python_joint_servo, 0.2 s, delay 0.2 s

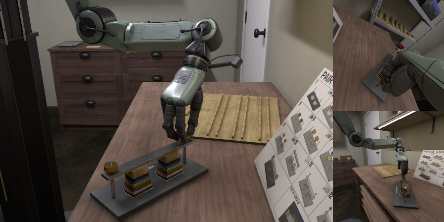R joints 7 21 73 -36 -103 102, 564 -180 105, -1 1 -100, -40 -92 0, 25, tips 19 33 149, 31 76 150, 7 77 149, -14 51 67. Torso joints 826. Base. Camera 737 -925 452, -27 90 -35, 96 28 -2
arm.servo_j([0.118, 0.358, 1.271, -0.628, -1.801, 1.772])
arm.gripper.move(0.025)
arm.move_thumb(0.019, 0.033, 0.149)
arm.move_index(0.031, 0.076, 0.150)
arm.move_middle(0.007, 0.077, 0.149)
arm.move_ring(-0.014, 0.051, 0.067)
torso.move(0.826)
base.move(0.000, 0.000, 0.000)

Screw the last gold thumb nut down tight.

arm.servo_j([0.147, 0.147, 1.563, -0.598, -1.456, 1.175])
arm.gripper.move(0.037)
arm.move_thumb(0.019, 0.028, 0.148)
arm.move_index(0.031, 0.084, 0.150)
arm.move_middle(0.007, 0.083, 0.149)
arm.move_ring(-0.014, 0.050, 0.076)
